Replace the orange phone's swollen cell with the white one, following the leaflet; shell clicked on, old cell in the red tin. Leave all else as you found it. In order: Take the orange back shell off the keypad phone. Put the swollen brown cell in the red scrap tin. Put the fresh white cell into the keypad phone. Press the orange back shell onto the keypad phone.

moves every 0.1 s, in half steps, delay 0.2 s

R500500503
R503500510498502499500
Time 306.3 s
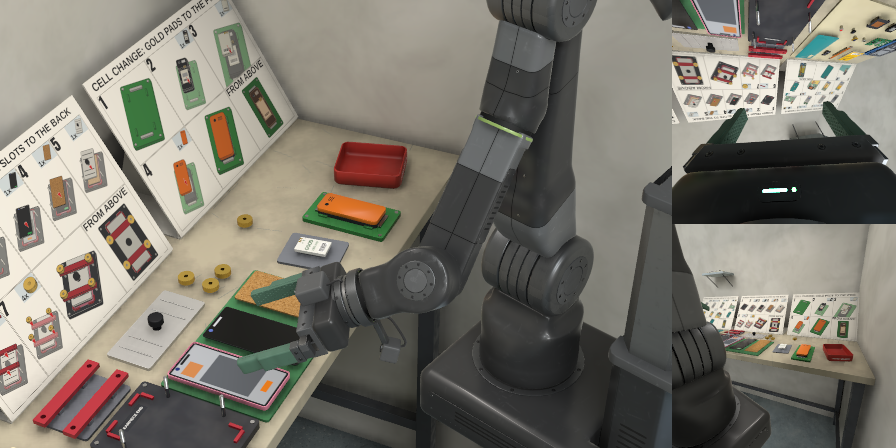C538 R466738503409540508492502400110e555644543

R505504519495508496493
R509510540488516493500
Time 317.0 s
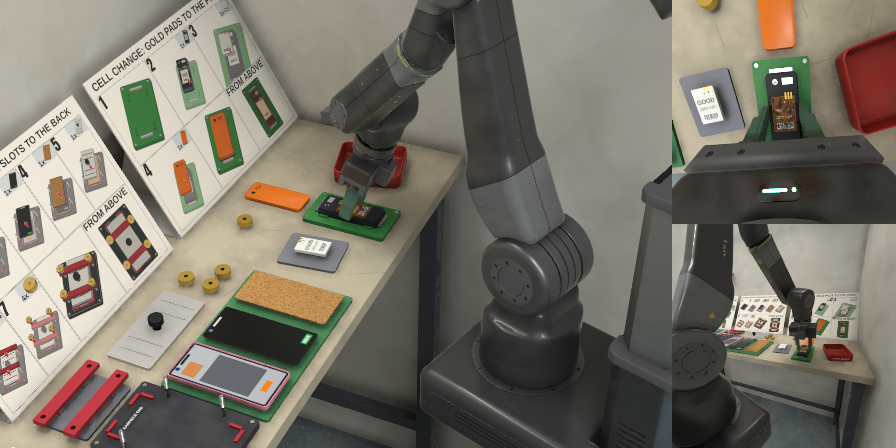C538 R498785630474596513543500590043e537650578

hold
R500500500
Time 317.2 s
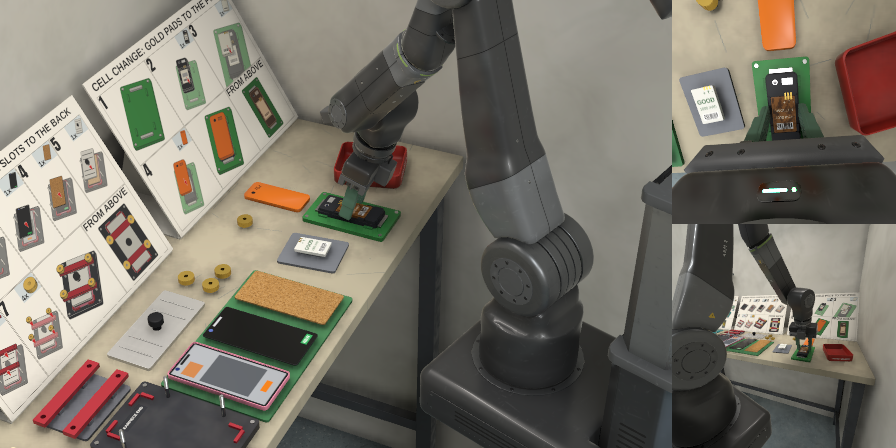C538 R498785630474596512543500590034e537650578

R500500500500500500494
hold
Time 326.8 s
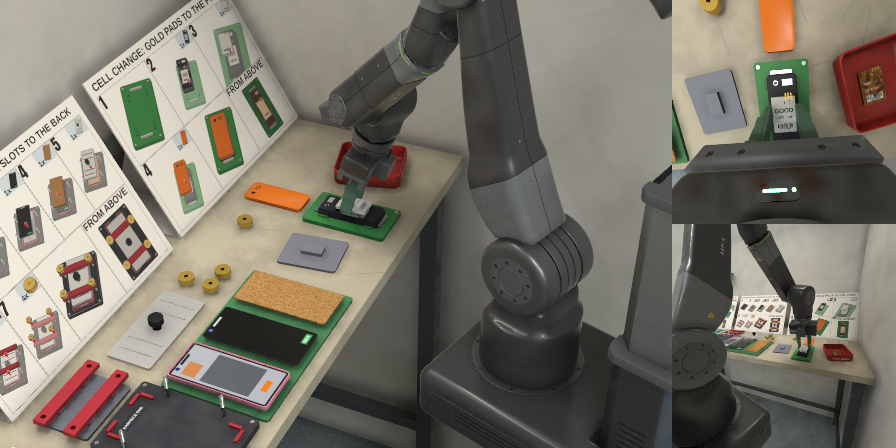C538 R498782630474596512543500591033e538649576

R501504498
R500506500
R500508500
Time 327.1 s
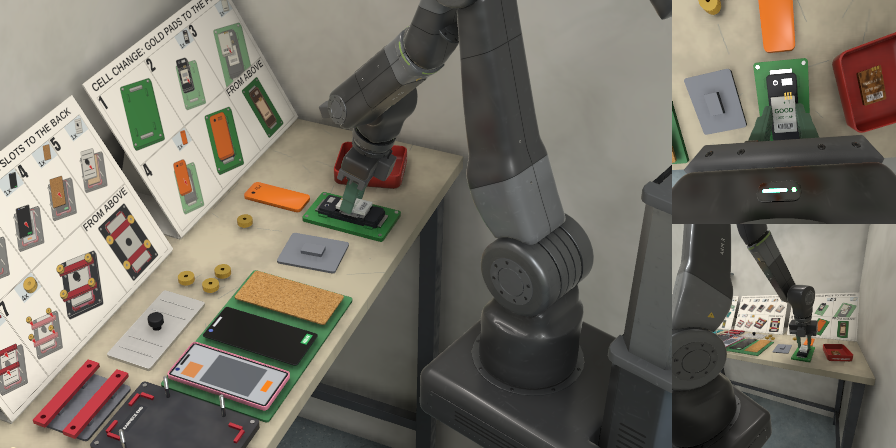C538 R498782630474596513543500590033e538649576

R500510500
R501508498
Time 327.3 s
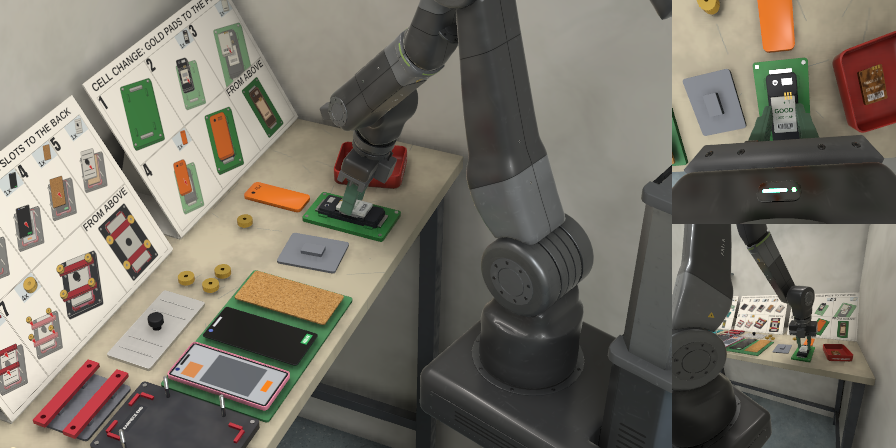C538 R498783630474596513543500590033e537650577

R501504498
R501502498
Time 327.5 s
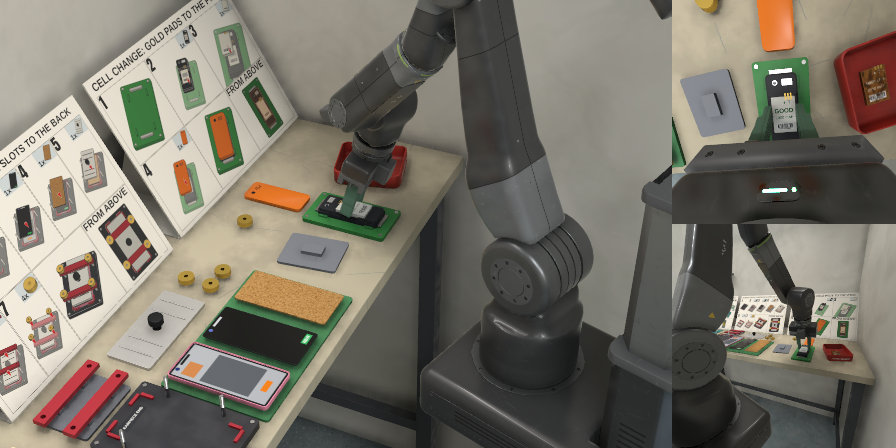C538 R498784630474596513543500590033e537650577

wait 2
R501500498500500500511
hold
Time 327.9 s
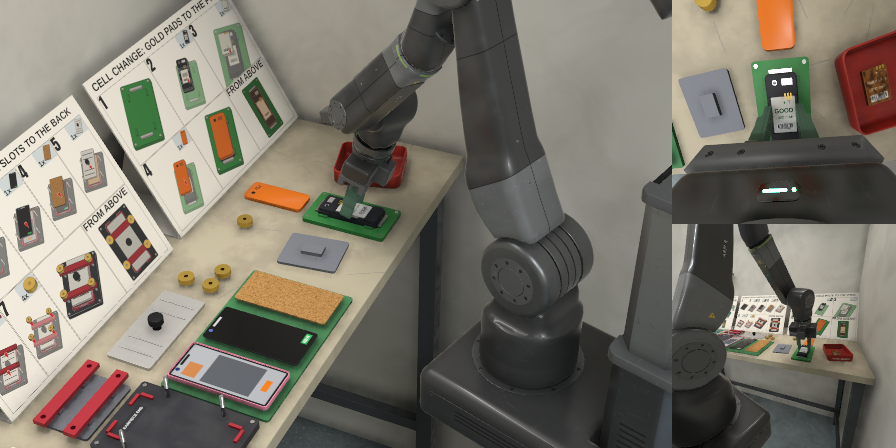C538 R498785630474596513543500590033e536650578

hold
hold
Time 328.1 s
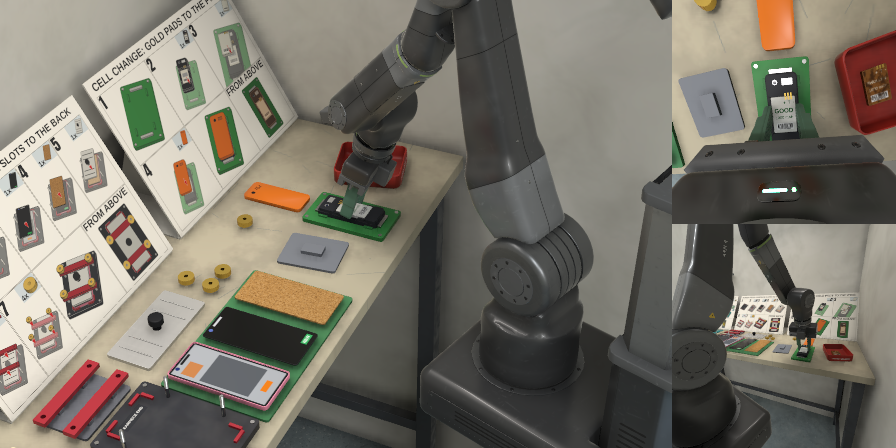C538 R498785630474596513543500590034e536650578

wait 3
R500486500
R492474504500500500505
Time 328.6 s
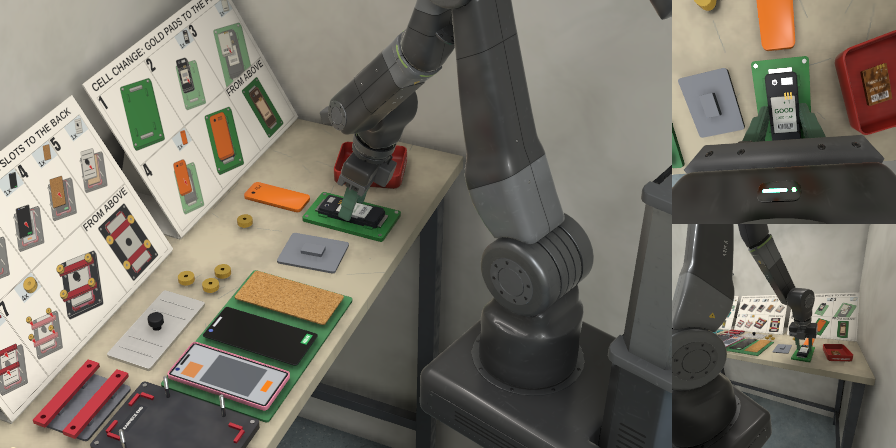C538 R498785630474596513543500590044e536650578

R465472515
R432478530500500503511
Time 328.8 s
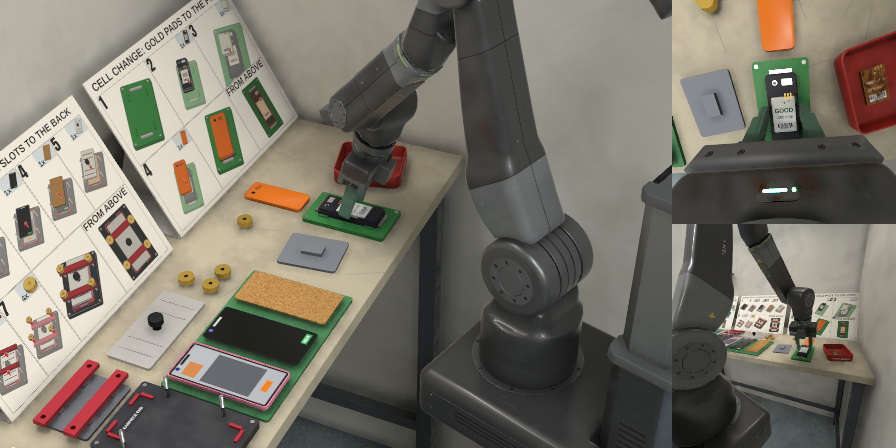C538 R498783630474596513543500590044e537650577

R404488544502500504500
R390496551502500504504
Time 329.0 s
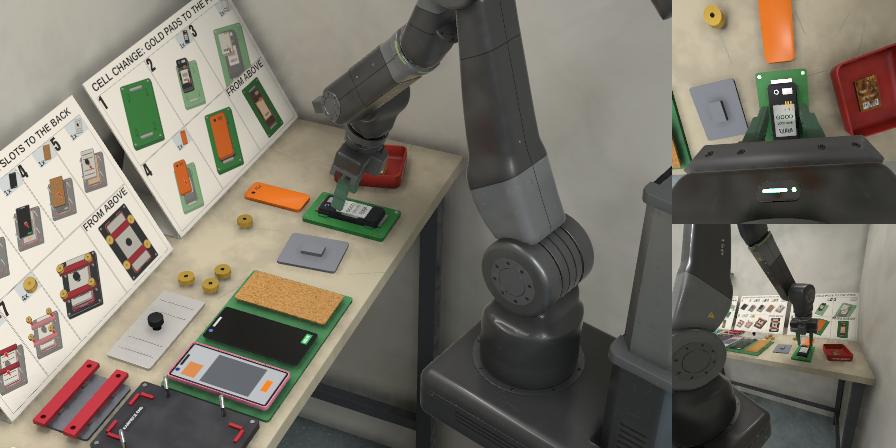C538 R493780633474596513543500590052e537650576

R396500547502500504500
R412502540
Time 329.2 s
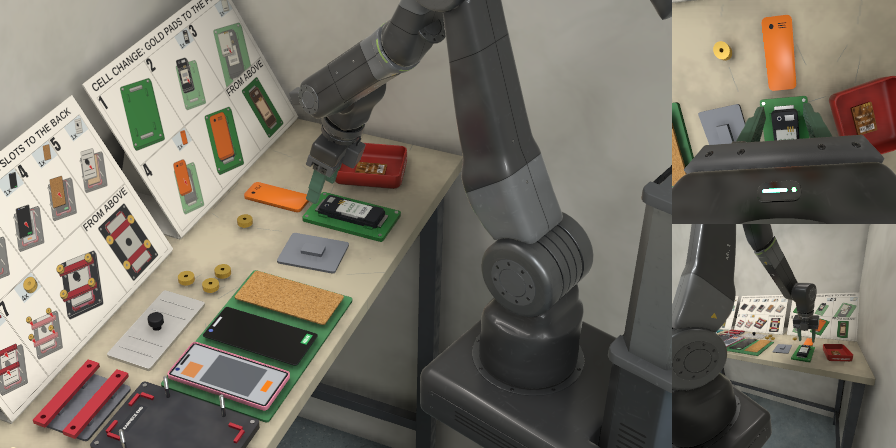C538 R482779638473595514543500590059e533651579

R440506527
R468508515500500503500
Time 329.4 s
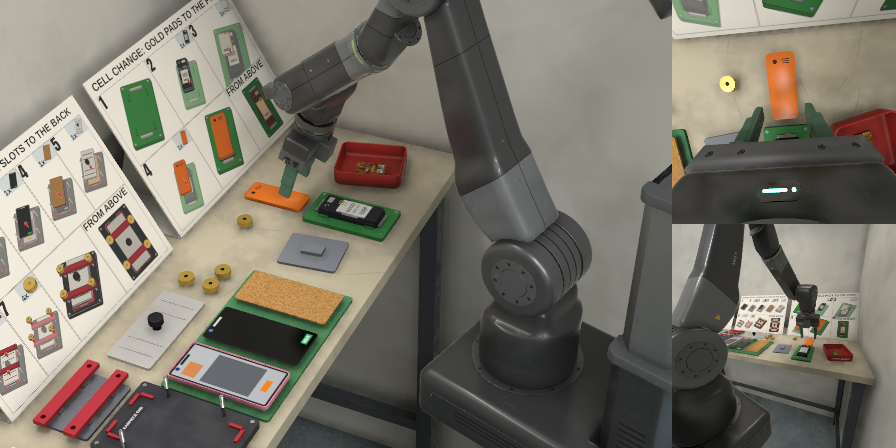C538 R472780643472595514543500590059e526655582

R488504506
hold
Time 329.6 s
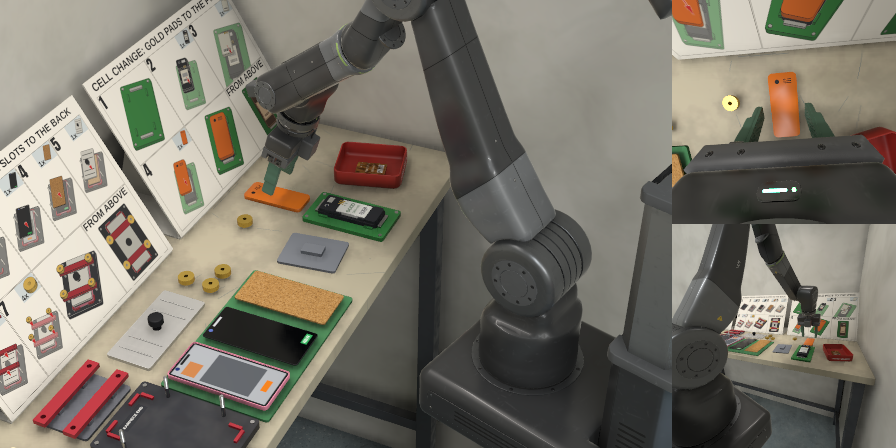C538 R466781646472595514543500590059e522658585

R501500498
hold
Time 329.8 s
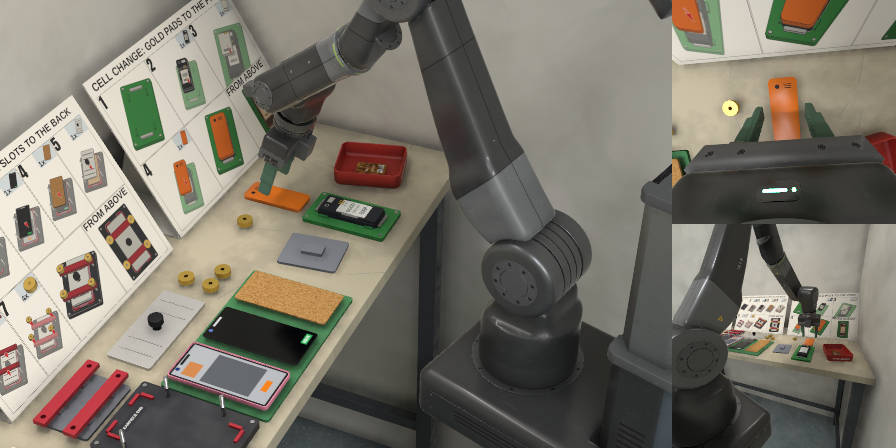C538 R465781646471595514544500590059e521658586

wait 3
R504498498
hold
hold
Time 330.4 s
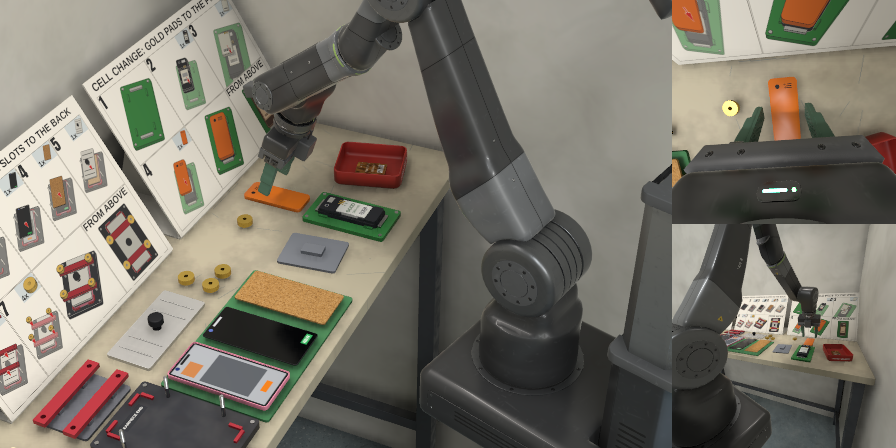C538 R465781646470595514543500590059e520659586

hold
R500506500
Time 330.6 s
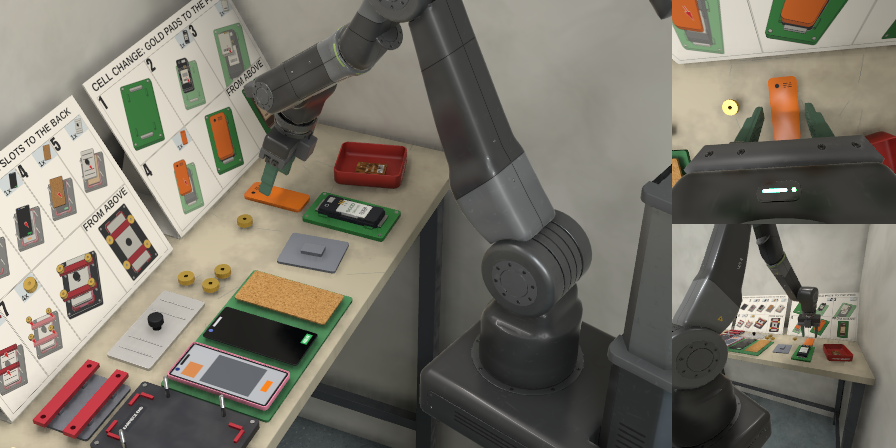C538 R465781646470594514543500590059e521658586

R500516500
R500526500
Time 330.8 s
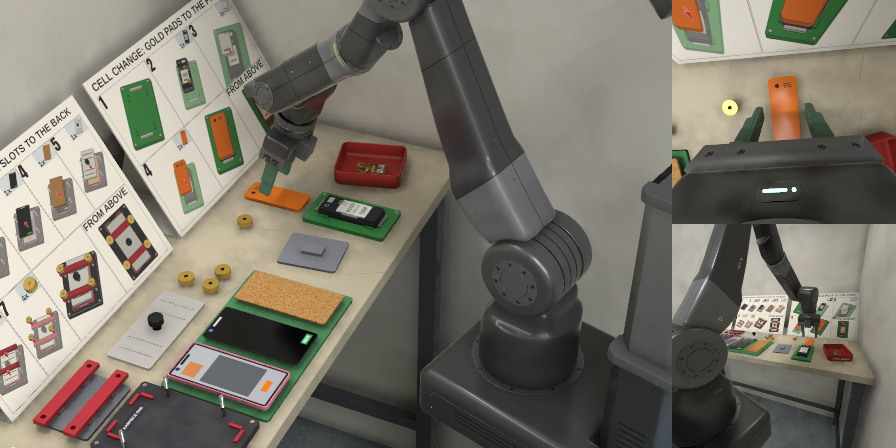C538 R465781646470594514543500590059e521658586

R501528498
R501524498
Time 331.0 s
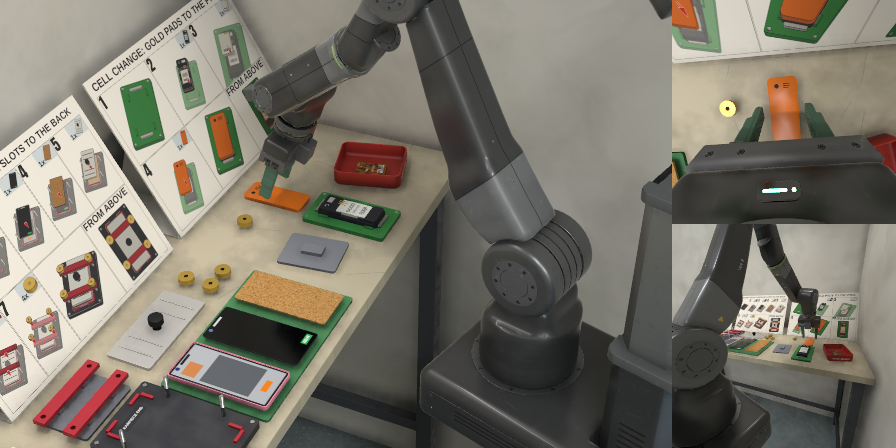C538 R465784646471595514543500590059e520659587

R501516498
R501508498
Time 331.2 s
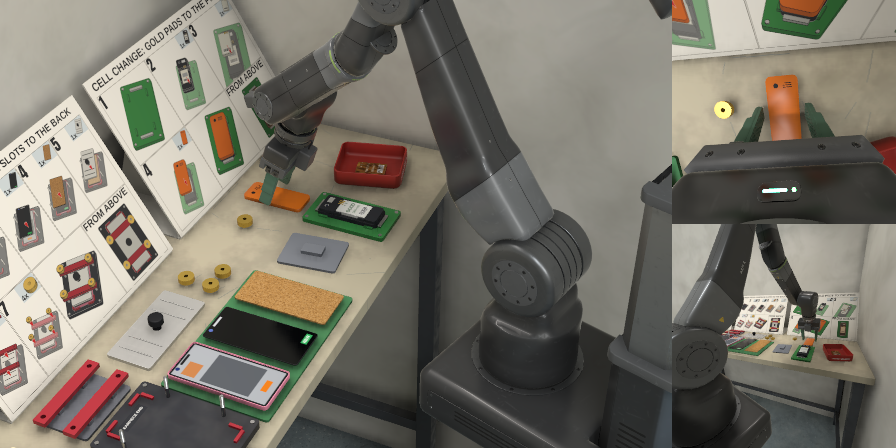C538 R465787646471595514543500590059e518661588

hold
hold
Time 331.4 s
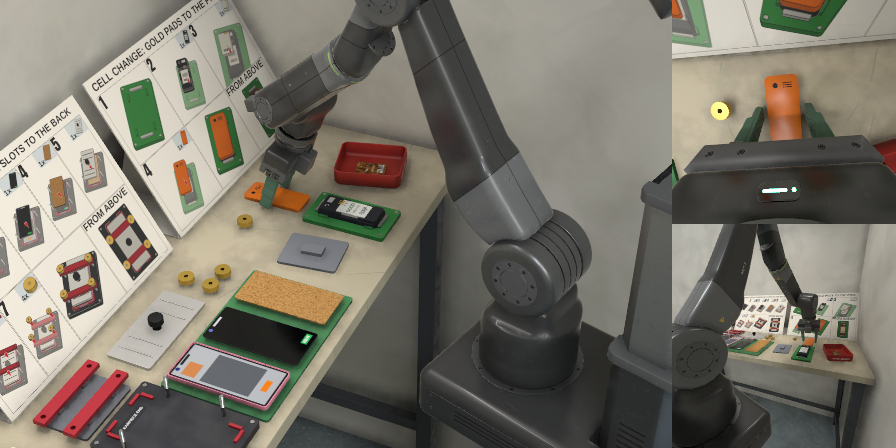C538 R465788646471595514543500590059e517661589

R501498498500498500460
R501500498500498500460
R501500498500500500460
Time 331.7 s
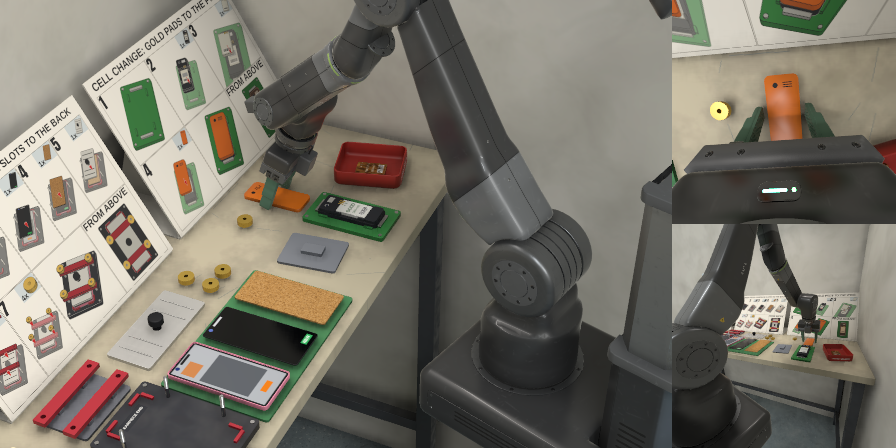C538 R465789646470595514543500590059e517662589

hold
R501498498502500501460
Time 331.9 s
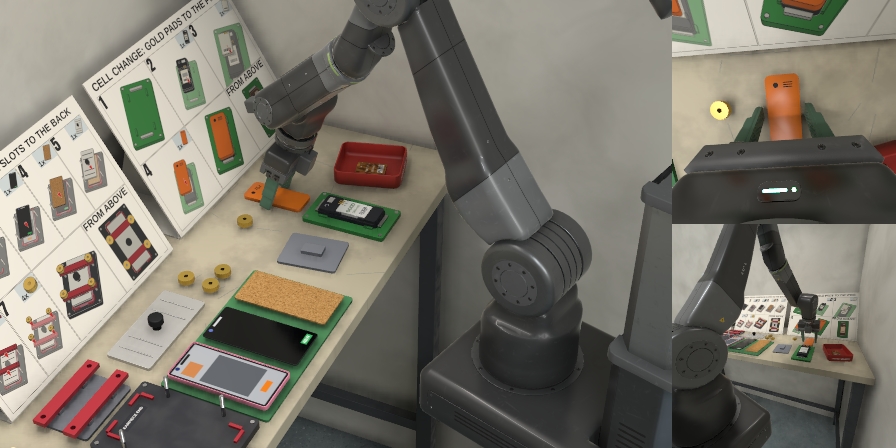C538 R465789646470595514543500590059e517662589

R503498500502500501490
R503498500500500500490
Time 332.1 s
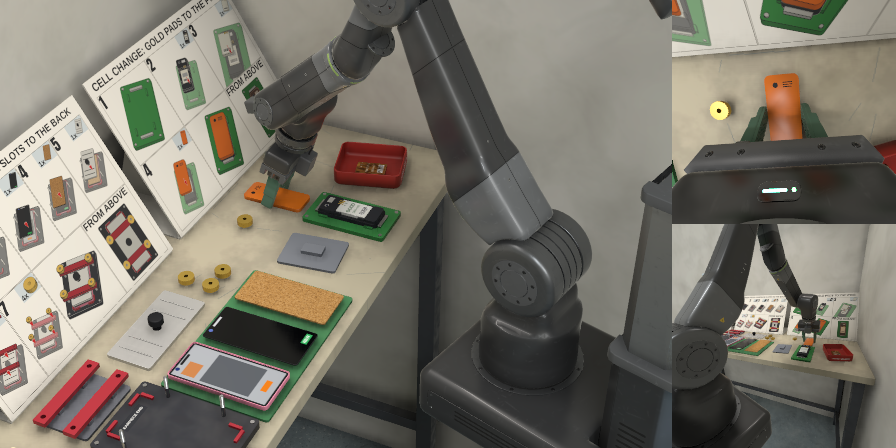C538 R465789646471595514543500590047e517662589

R500498500500500500490
hold
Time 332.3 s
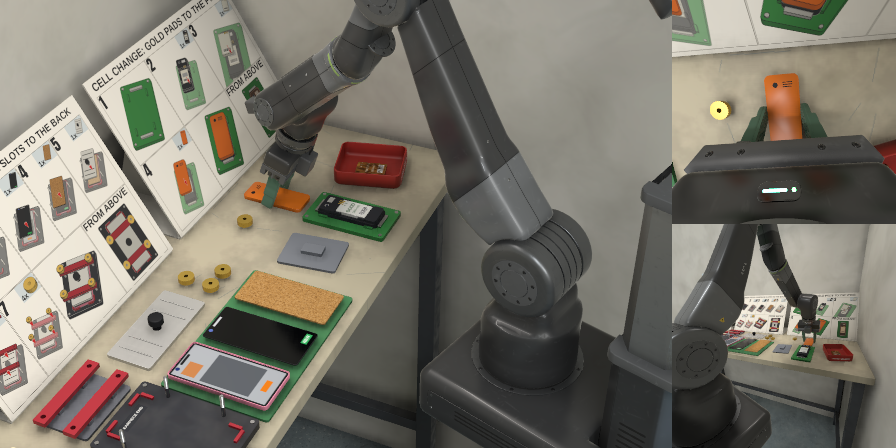C538 R465789646470594514543500590047e517662589

hold
hold
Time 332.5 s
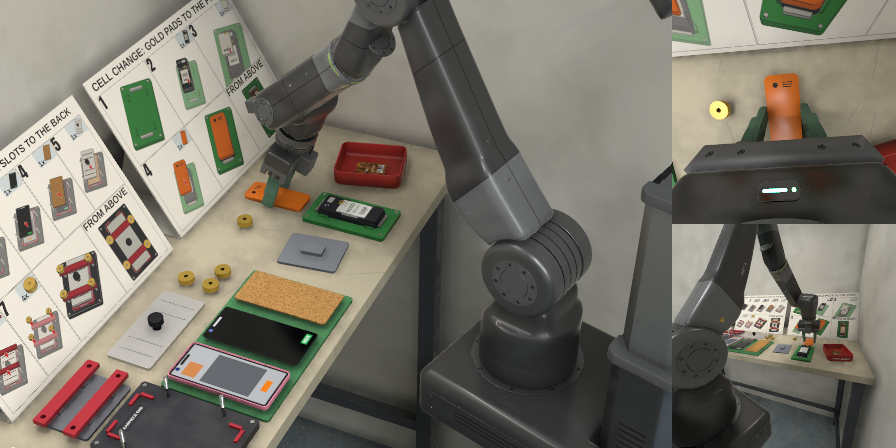C538 R465789646470594514543500590047e517662589

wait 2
R501488498
R504476498
R513460493
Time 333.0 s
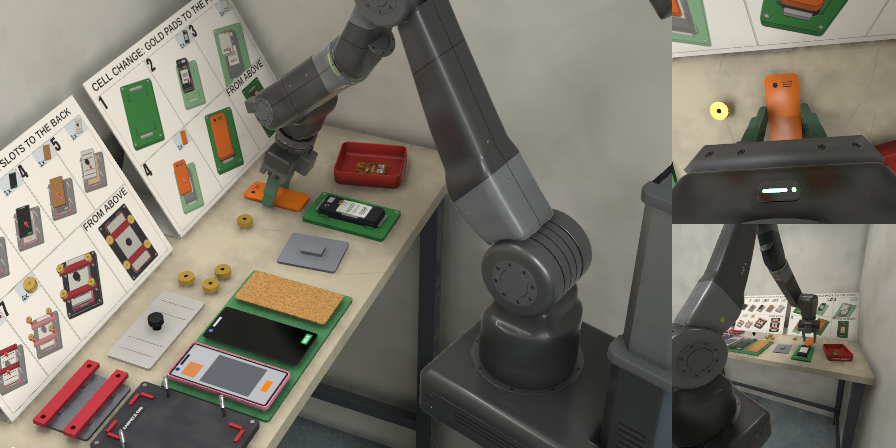C538 R465789646470594514543500590047e517662589

R531450484
R562462470
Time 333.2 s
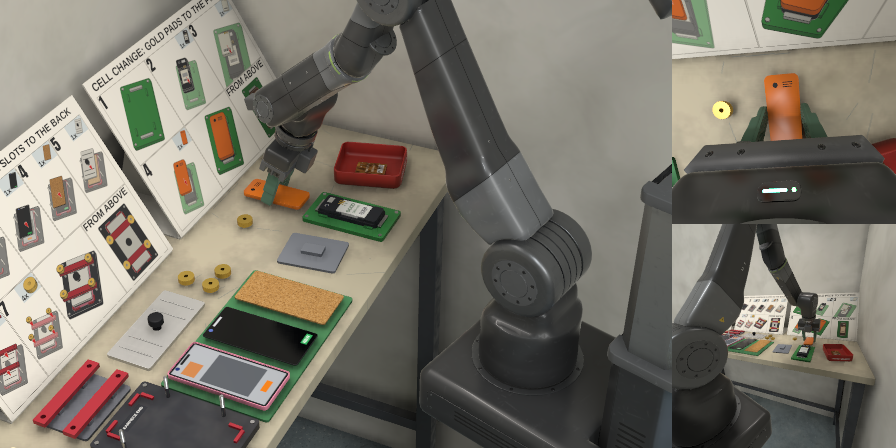C538 R465786646470594514543500590047e518661588

R589482459
R599494453
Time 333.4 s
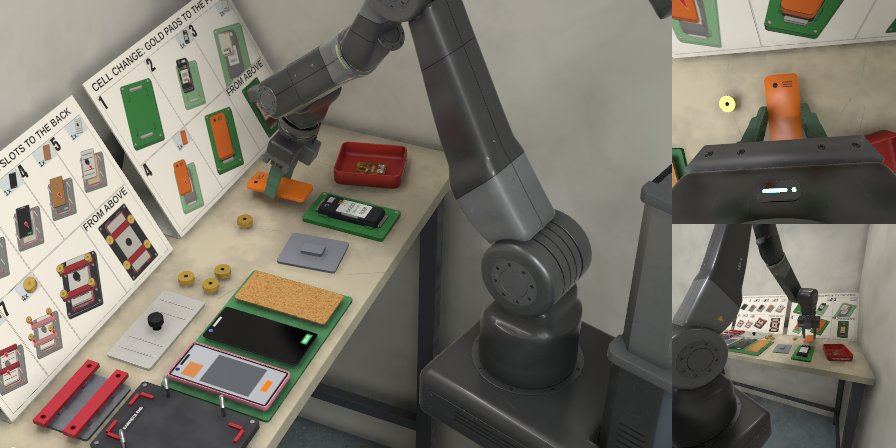C538 R468781645470594514543500590047e522657585

R599498453498500499500
R586504459
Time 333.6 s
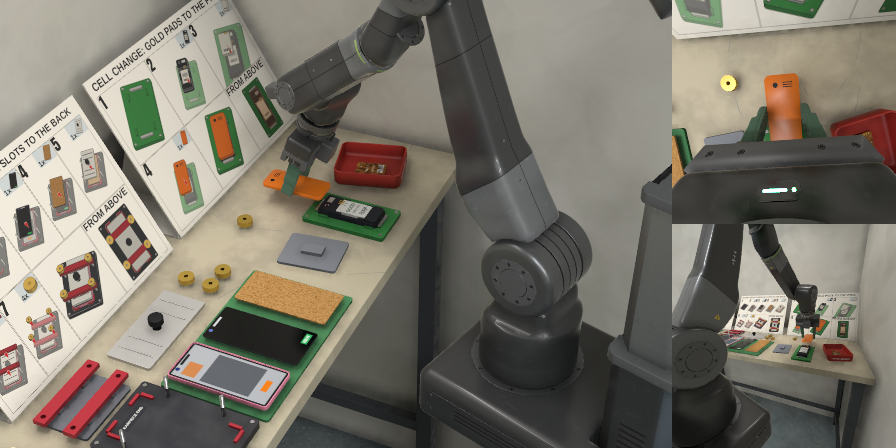C538 R477779640470594514543500590047e529654581

R570508466
R543514478
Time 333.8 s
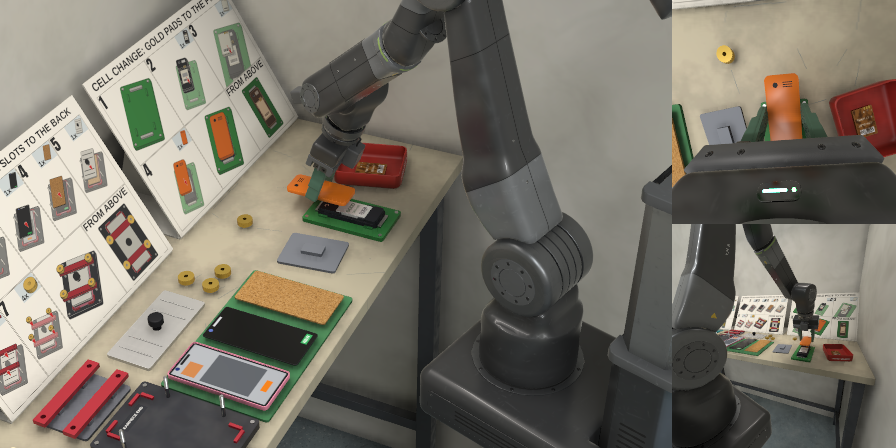C538 R487779635470594514543500590047e535651578

R522516489
R508512496
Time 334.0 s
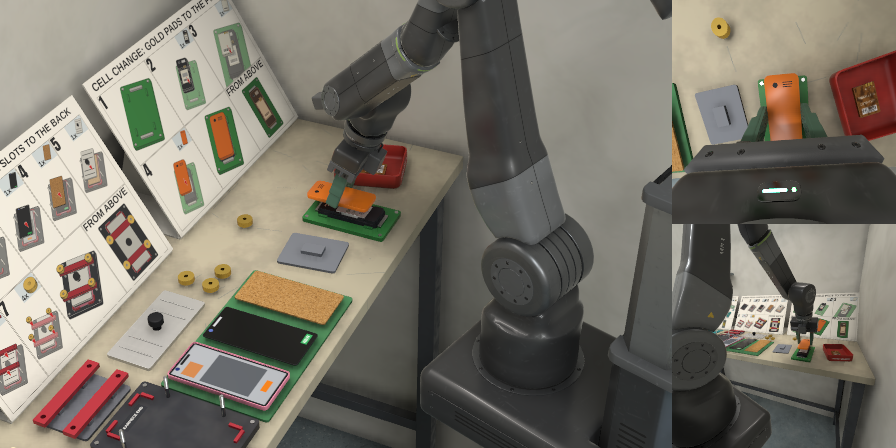C538 R495780632470594514543500590047e539649575

hold
hold
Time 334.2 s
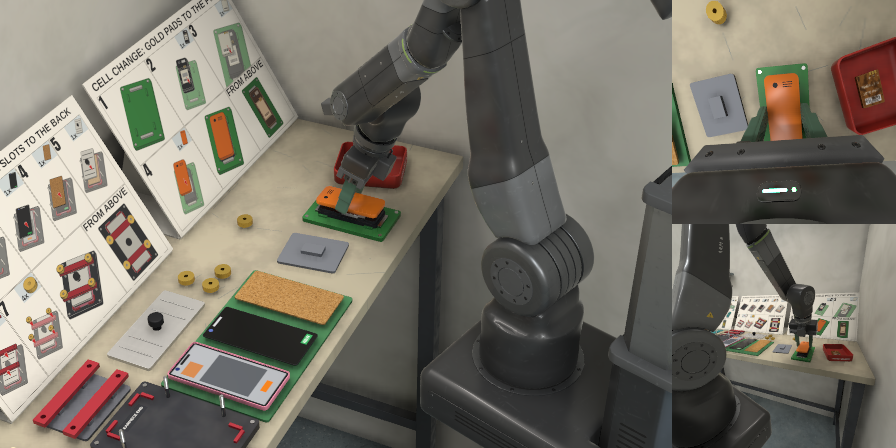C538 R498782630470594514543500590047e539649576

hold
hold
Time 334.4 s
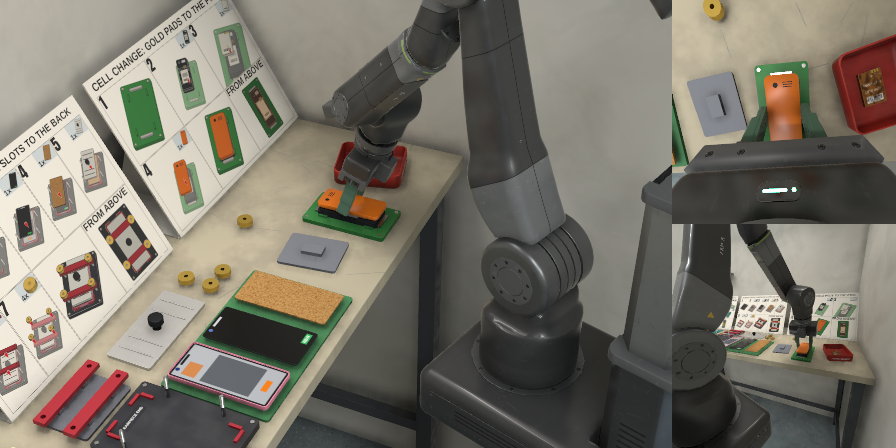C538 R498782630470595514543500590047e539649576

hold
hold
R498500499
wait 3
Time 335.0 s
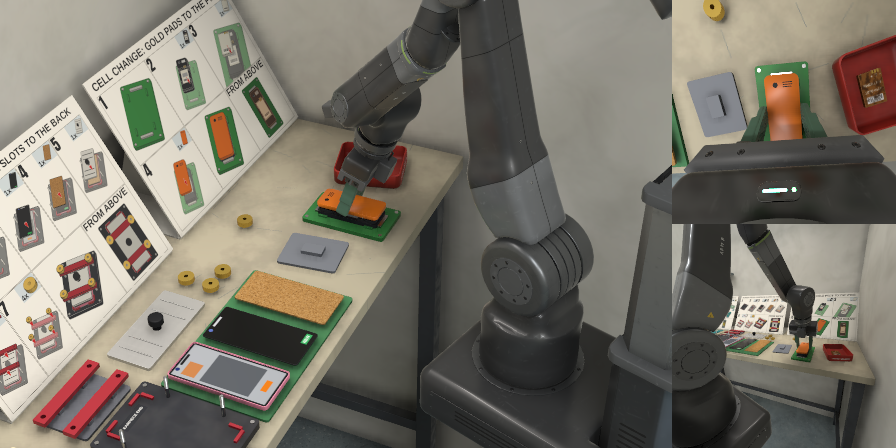C538 R497782630470595514543500590047e538649576

R500502500
R500504500
R501506498
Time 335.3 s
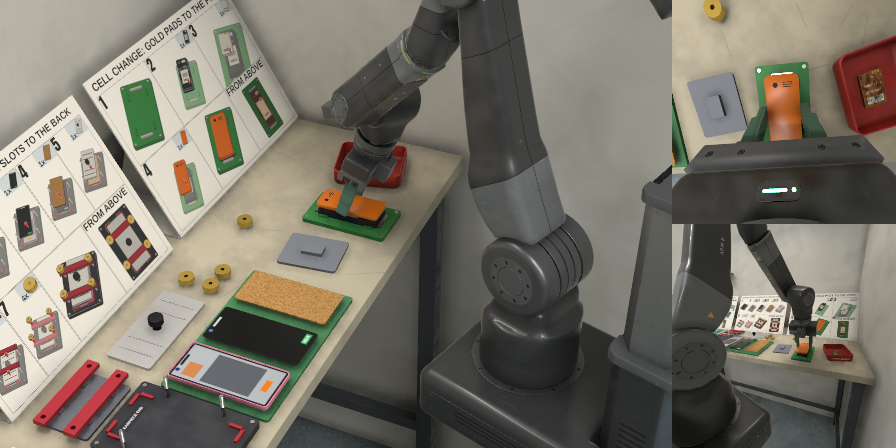C538 R497782630470595514543500590047e538649576

R503506500
R501508498
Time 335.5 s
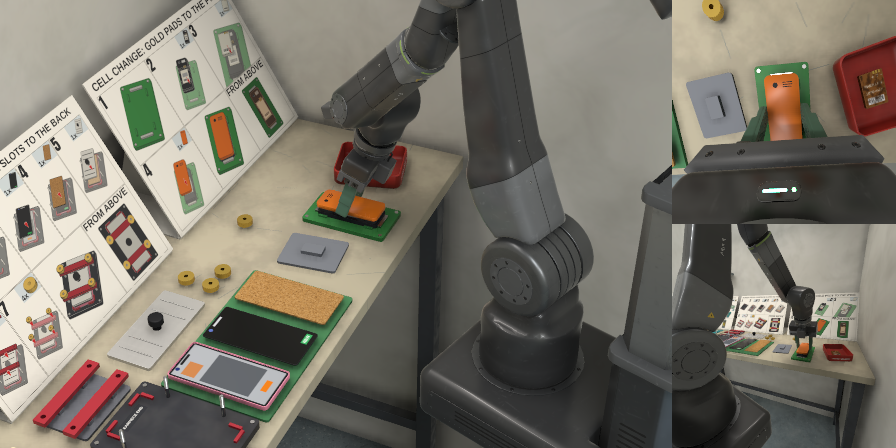C538 R497783631470594514543500590047e538650577

R501508498
hold
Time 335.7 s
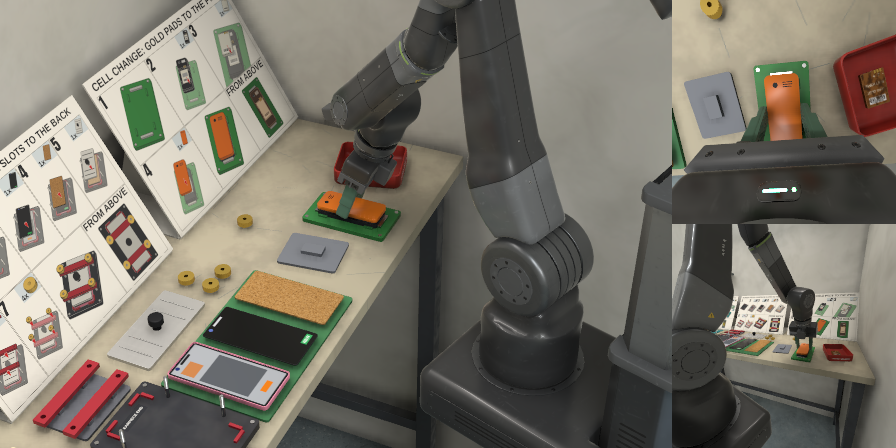C538 R498784631470594514543500590047e538650577

hold
R500508500
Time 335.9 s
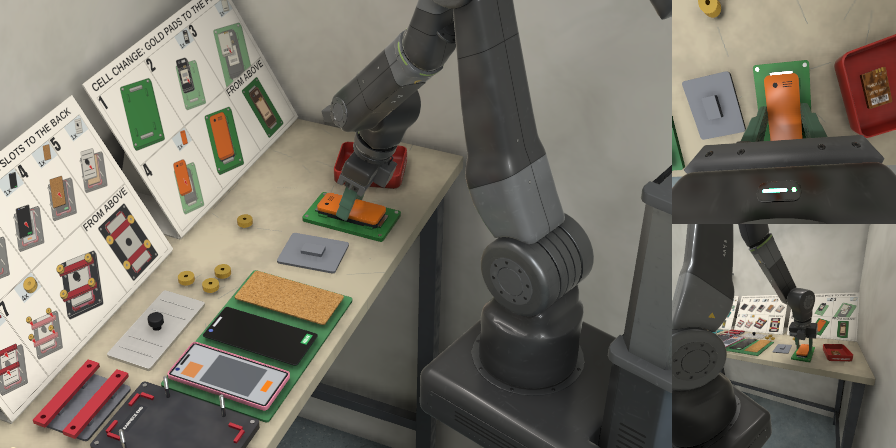C538 R498784631470595514543500590047e537650578

R500514500
R500518500
R500522500
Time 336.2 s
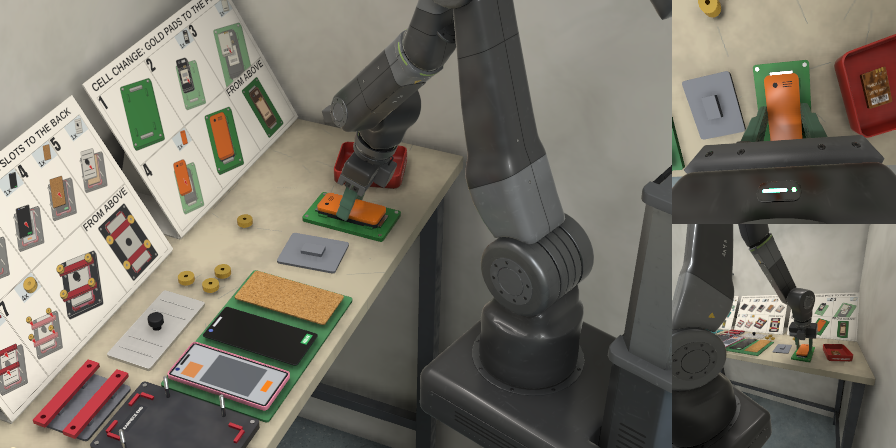C538 R498785631470594514543500590047e537650578

R501522498
hold
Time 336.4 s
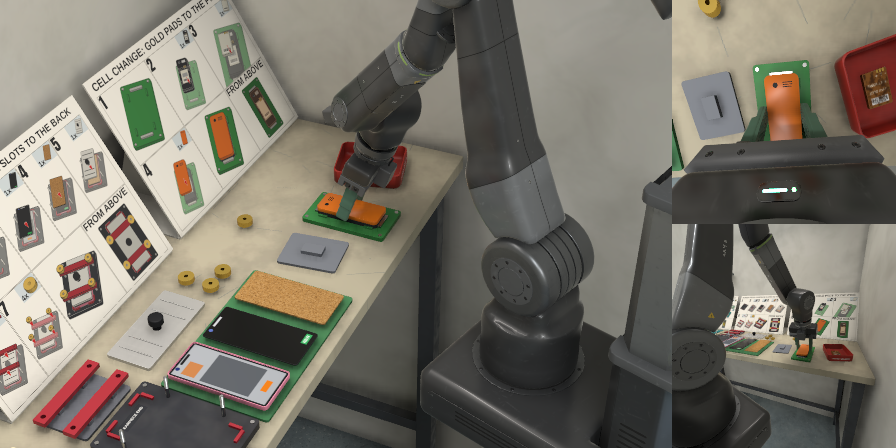C538 R497785631470594514543500590047e536650578

R501508498
R501496498
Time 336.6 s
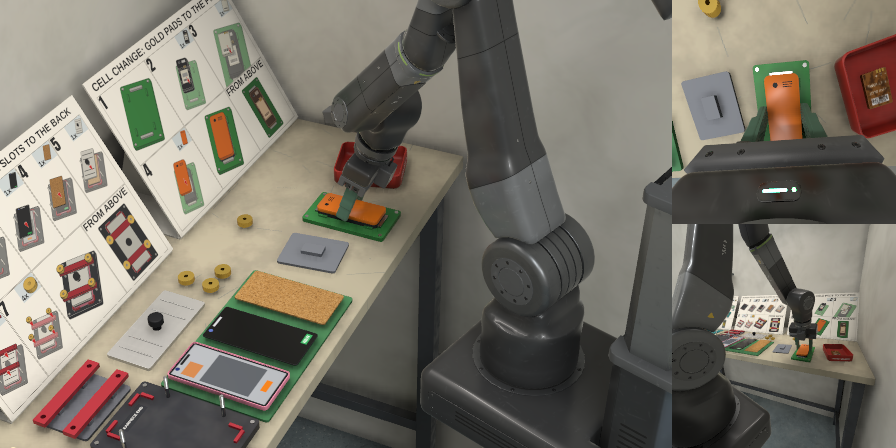C538 R497785631469594514543500590047e536650578

R501492498
hold
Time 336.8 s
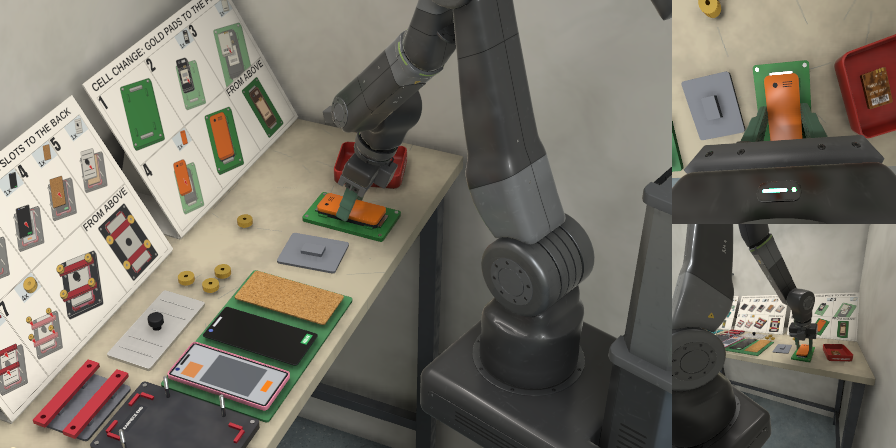C538 R497785631470594514543500590047e537650578

hold
R501496498
